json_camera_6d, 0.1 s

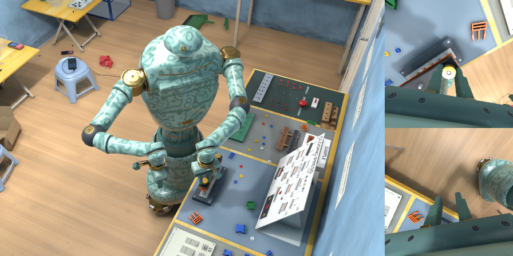R -146 237 1643, -1 69 73, -38 -67 63, 27. L 53 225 1633, -1 69 73, -94 24 -24, 25. Base. Camera 1479, 1 -68 -73
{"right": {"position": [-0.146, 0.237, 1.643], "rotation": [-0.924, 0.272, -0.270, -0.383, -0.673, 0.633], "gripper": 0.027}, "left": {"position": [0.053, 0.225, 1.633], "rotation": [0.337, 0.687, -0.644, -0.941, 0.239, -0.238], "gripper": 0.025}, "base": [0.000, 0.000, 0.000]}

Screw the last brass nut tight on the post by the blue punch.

{"right": {"position": [-0.146, 0.237, 1.643], "rotation": [-0.924, 0.271, -0.270, -0.383, -0.673, 0.633], "gripper": 0.027}, "left": {"position": [0.054, 0.227, 1.634], "rotation": [-0.130, 0.722, -0.680, -0.991, -0.101, 0.081], "gripper": 0.000}, "base": [0.000, 0.000, 0.000]}
